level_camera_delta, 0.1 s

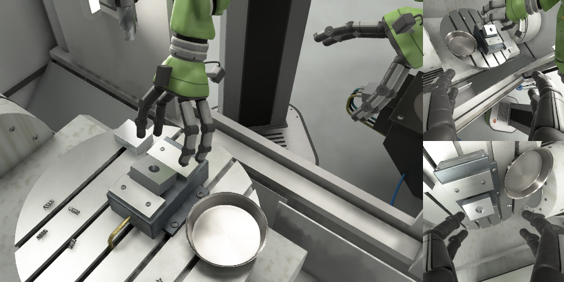R -66 576 460, -21 84 -50, 69 -24 -68, 97, tips 18 -57 147, 18 57 147, -18 57 147, -18 -57 147. L 225 488 535, -72 69 1, -34 -36 87, 126, tips 18 74 147, 18 -74 147, -18 -74 147, -18 74 147. Camera 742, 1 78 63, 100 -1 0

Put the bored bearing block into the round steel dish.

R478523506509486523501t500500500i500500500m500500500r500500500 L500500500500500500500
